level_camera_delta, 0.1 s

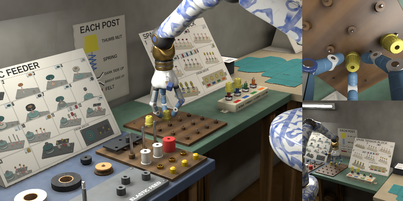R 28 546 1463, 1 100 0, -93 1 37, 34, tips 0 -25 146, 22 13 146, -22 12 146. Base. Camera 582, -1 32 95, 100 4 0

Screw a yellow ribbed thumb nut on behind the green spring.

R500500500500500500495t500504500i496498500m504498500 B500500500
